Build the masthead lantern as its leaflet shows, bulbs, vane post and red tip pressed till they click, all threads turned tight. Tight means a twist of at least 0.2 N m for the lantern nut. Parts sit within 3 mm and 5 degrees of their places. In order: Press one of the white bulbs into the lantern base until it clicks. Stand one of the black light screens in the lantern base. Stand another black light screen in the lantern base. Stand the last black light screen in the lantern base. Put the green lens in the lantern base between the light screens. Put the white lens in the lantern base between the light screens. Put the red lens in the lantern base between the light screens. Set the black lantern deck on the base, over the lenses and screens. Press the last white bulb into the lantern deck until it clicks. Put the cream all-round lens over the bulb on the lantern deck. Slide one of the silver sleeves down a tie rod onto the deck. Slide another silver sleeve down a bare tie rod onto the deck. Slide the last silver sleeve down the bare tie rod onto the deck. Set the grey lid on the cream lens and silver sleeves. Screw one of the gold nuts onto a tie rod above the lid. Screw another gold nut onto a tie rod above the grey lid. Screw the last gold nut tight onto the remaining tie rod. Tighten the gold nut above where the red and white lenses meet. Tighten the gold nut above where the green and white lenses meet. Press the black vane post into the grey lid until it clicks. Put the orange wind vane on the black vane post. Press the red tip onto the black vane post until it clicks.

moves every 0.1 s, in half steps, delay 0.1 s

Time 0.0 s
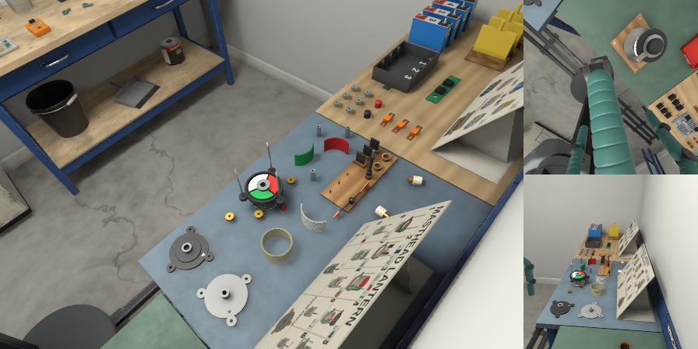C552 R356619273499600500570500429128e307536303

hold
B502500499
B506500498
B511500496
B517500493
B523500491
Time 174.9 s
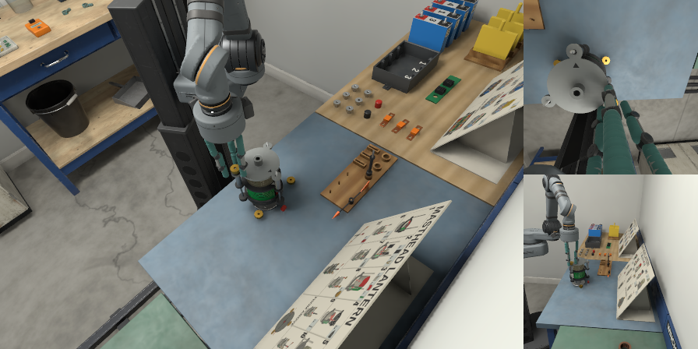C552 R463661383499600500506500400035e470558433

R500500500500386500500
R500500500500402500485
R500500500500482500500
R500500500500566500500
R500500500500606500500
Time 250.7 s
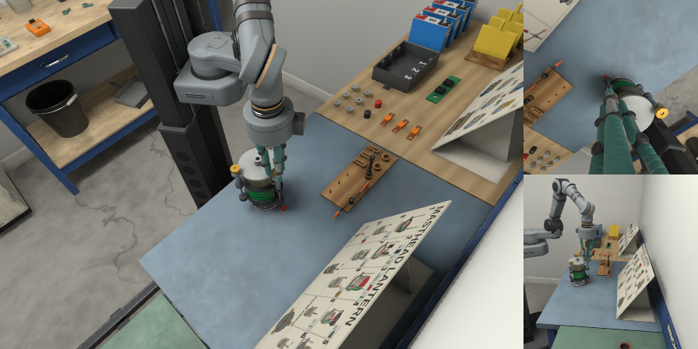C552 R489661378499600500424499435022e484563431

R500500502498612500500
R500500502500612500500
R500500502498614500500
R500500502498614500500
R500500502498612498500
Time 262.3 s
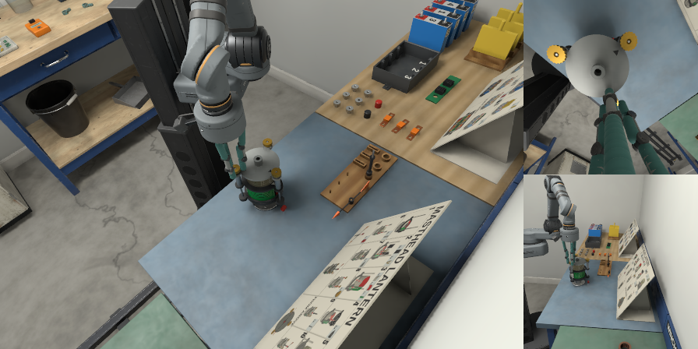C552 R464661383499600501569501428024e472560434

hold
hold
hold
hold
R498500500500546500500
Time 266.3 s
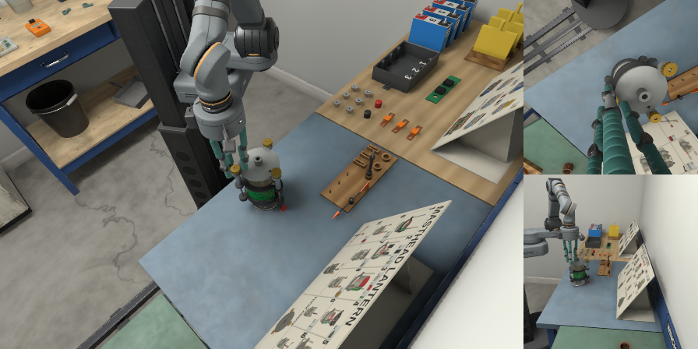C552 R464658383499600500554500584035e476563436

R576468514500500500488
R596496519500502500500
R605514521
R607518523
R605518523500502498500
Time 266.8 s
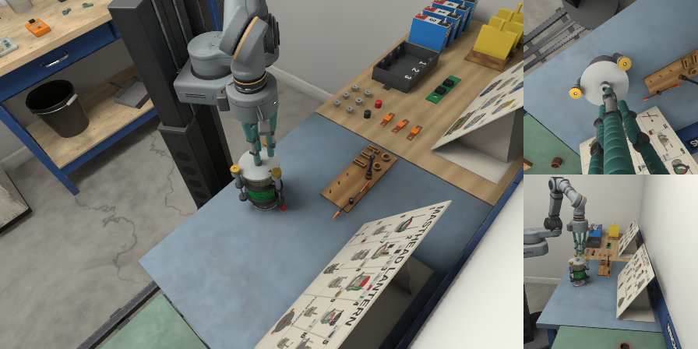C552 R484653386498600500555501584023e484562442

R605518521e544518511
R605518521
R607518523
R605516521500502498500
R606516519
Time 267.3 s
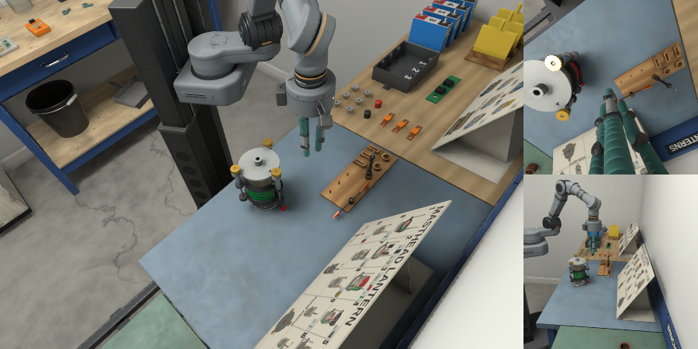C552 R513658392498600500556501583023e497566444

R607518521
R607518523
R601520521500502498500
R594526519
R572530512
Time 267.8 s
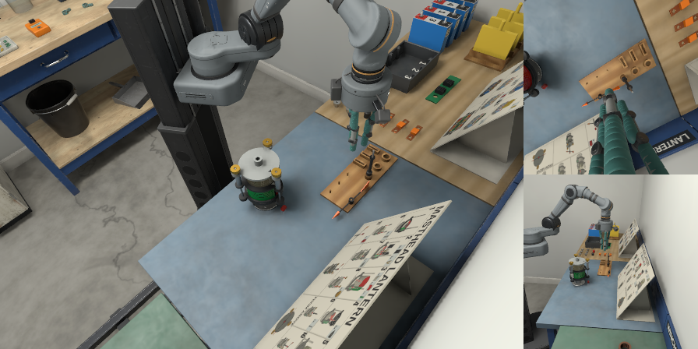C552 R542663397498600501557501582023e511573443

R540528507
R514520500
hold
R498502500
hold
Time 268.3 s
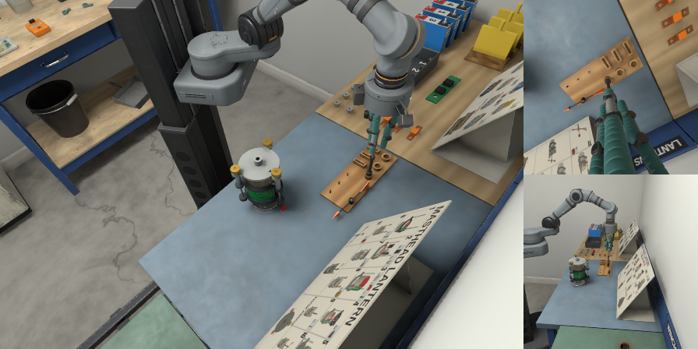C552 R552669399499600500557500582023e518578442

hold
R498514498
R498528498498502498500
R498534500
R498534502
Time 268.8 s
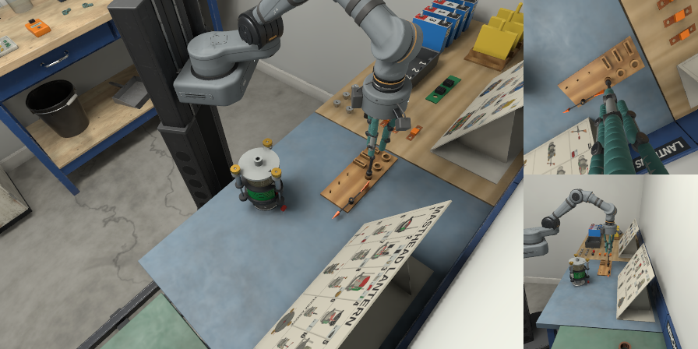C552 R552672399500600500558500582023e518579442

R500528502
R500522498
hold
hold
R500500502
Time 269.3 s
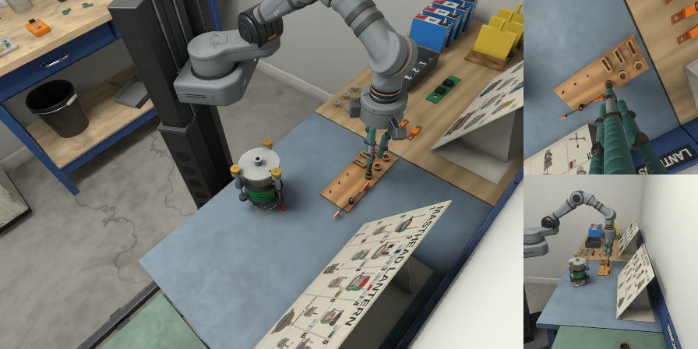C552 R552678399500600500558500581023e519581441

R500500502500500500477
R500500500
hold
hold
hold
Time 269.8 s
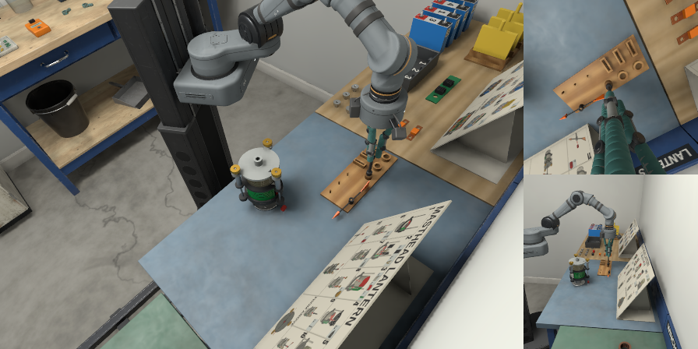C552 R552678399500600500558500581009e519581441

hold
hold
hold
hold
hold
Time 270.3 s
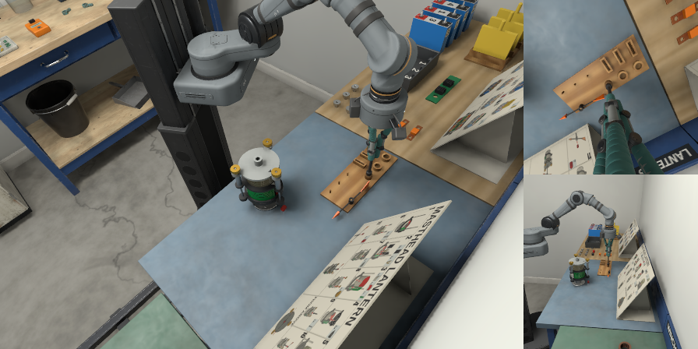C552 R552678399500600500558500581003e519581441

hold
hold
R500482500
R498462500
R484442498
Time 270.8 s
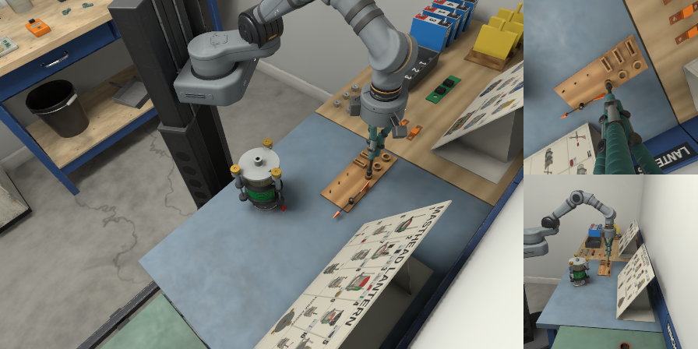C552 R552676399500600500558500581003e518580442

R466430493
R442432490
R422442488
R410448485502500502500
R408452485
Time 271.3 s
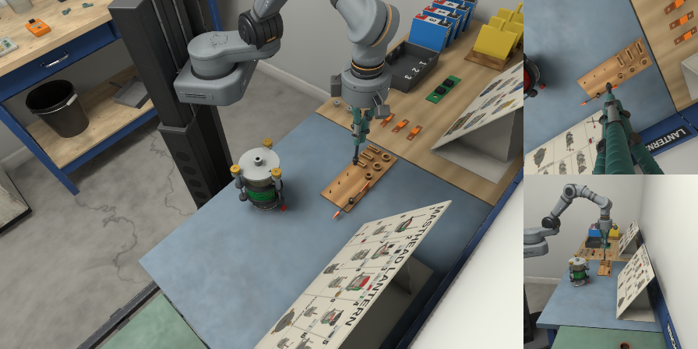C552 R538659397501600499558500581003e509571445

R408454485
R406454485
R404452483
R406454485
R408454485
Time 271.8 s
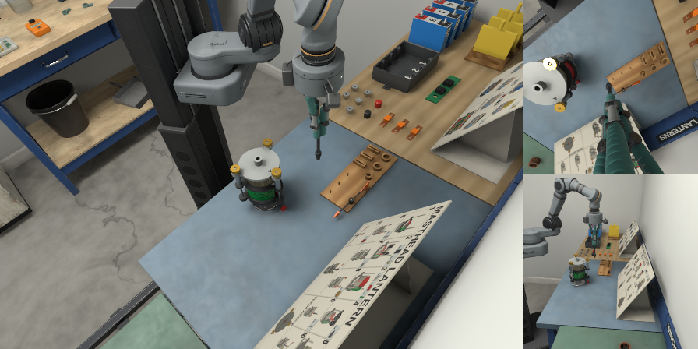C552 R513646393500600499558500581003e495563448

R408454483502498504500
R406452483
R406454483
R408460485
R416472486
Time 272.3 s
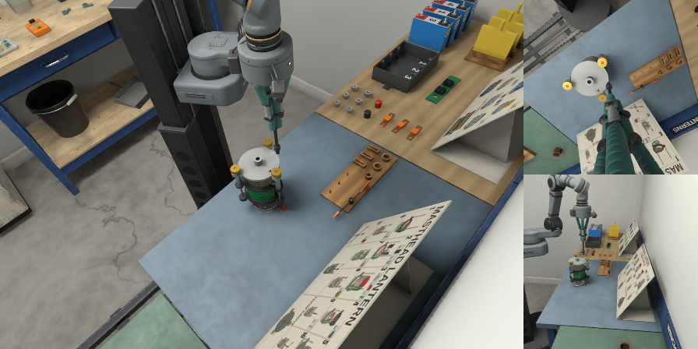C552 R488633390499600500558500582003e485559449

R444496490
R478518495
R496518500
hold
hold
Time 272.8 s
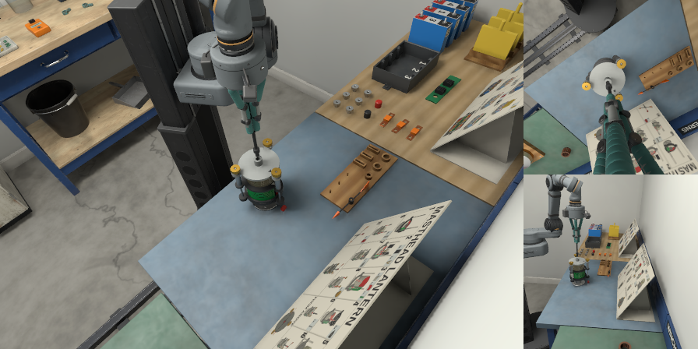C552 R478633389499600501558500582003e481558447

hold
R498510498500500498500
R498518498
R498518498498502498500
R498514500
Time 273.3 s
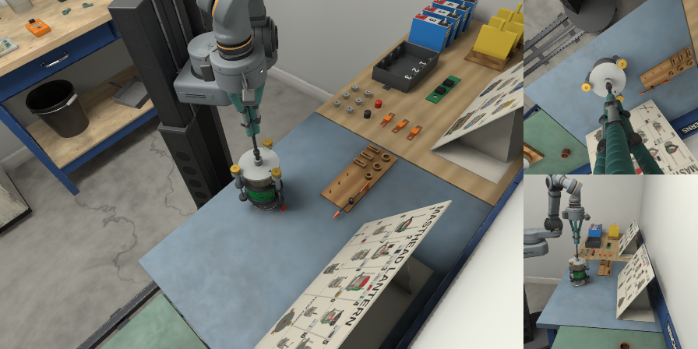C552 R478636388500600501558500582003e481559447

R500510502
hold
hold
hold
R500508500
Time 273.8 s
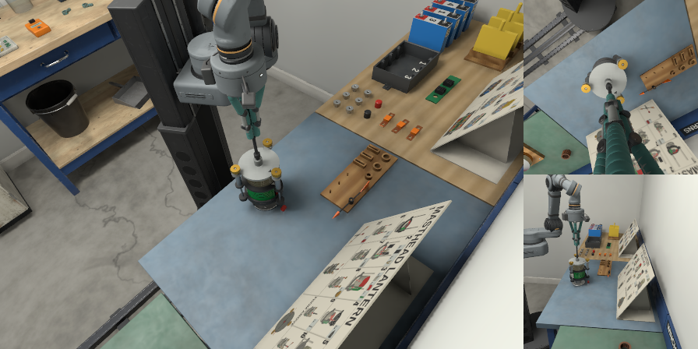C552 R478638389500600500558500581003e481559447

R500516500
R500516500
R500514498
R500516498
R500520498
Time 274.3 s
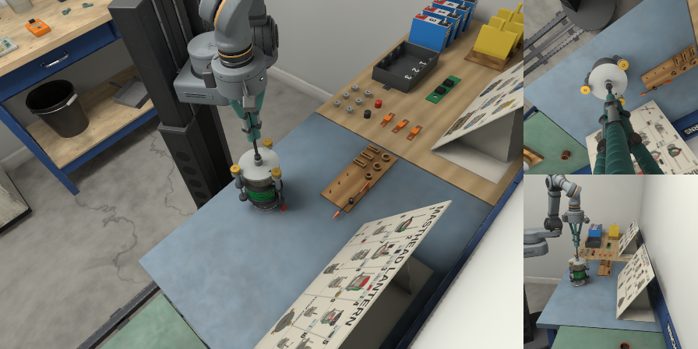C552 R478640389500600500558500581003e481559447

R500520498
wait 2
R500514498
R500508498
R500502500
R500498500
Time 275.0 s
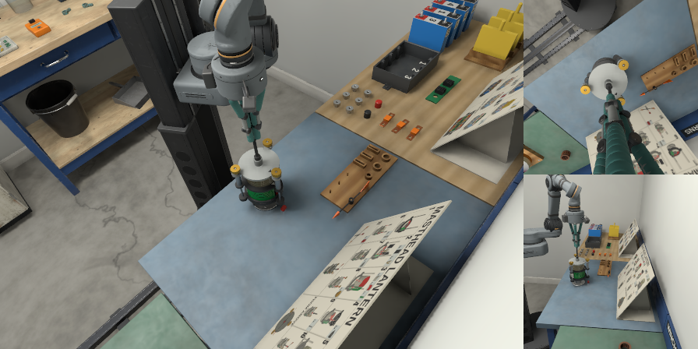C552 R478640389500600499558500581003e481559447

R500496500
hold
hold
R500498500
R500500500500500500513
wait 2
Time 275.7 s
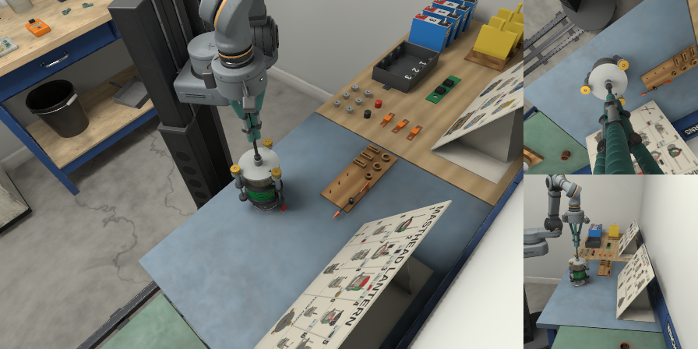C552 R478640389500600500558500581004e481559447

hold
R500498500
R500482500
R502464498
R510454498500496500500
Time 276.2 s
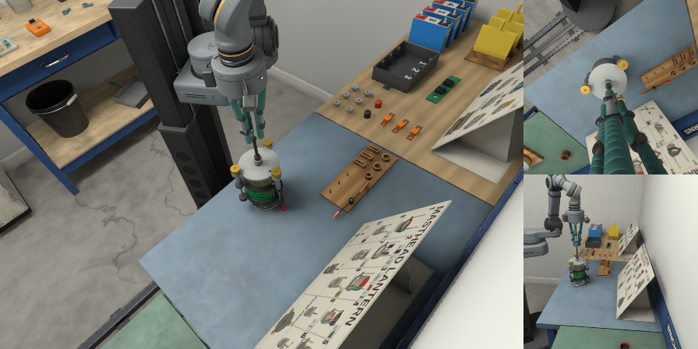C552 R478638389500600500558500581019e481559447

R526460497500494500512
R550506491502494500500
R570554488502492500500
R578578488500490500500
R578580488498490500500
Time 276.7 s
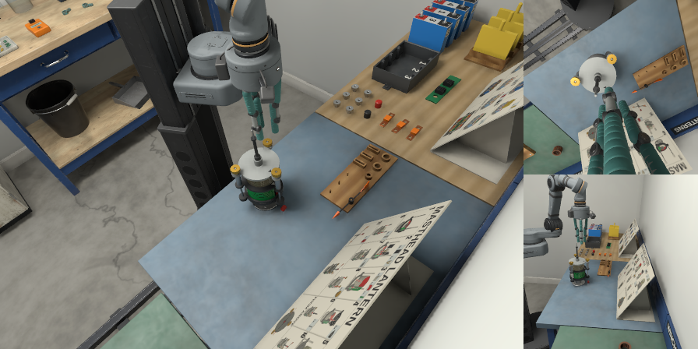C552 R487636387500600500554500584031e484560445

R576580488498490500500
R576582488498490500500
R578584488498490498500
R578582488498490498500
R576580488498490498500
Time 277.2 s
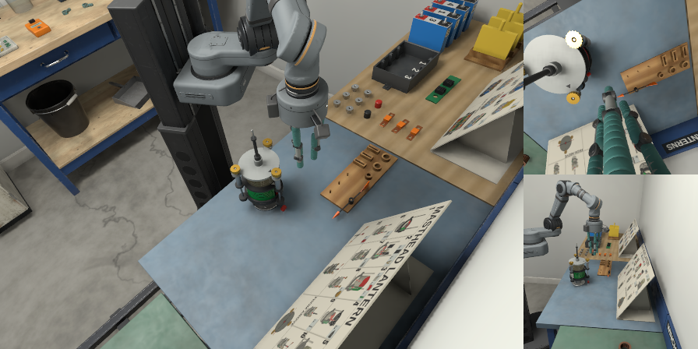C552 R508658383499600500546500589031e494567437

R576580488498490498500
R578582488498490498500
R576582488498490500500
R568582490498490498500
R558578490498490498500e541560479
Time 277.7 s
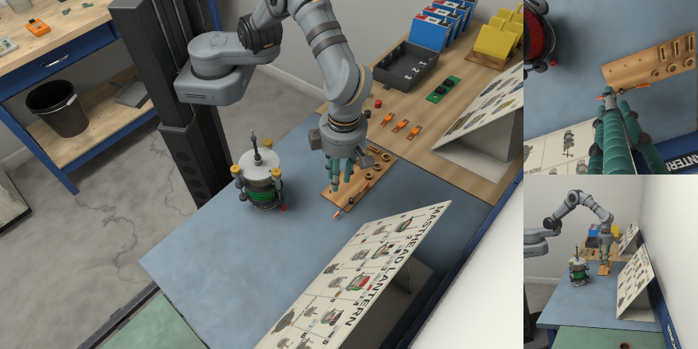C552 R528680379499600501537500593031e507580427

R536558493498494498500
R518538499498496498500
R504518498
hold
hold
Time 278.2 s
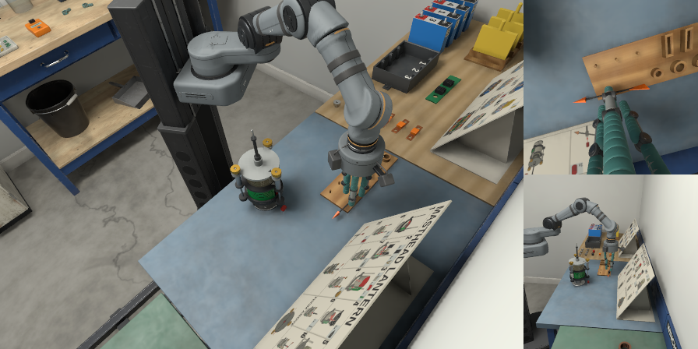C552 R537693378499600500532500595031e514590423

hold
R500518502
R498532504502498500500
R500536504
R500530502
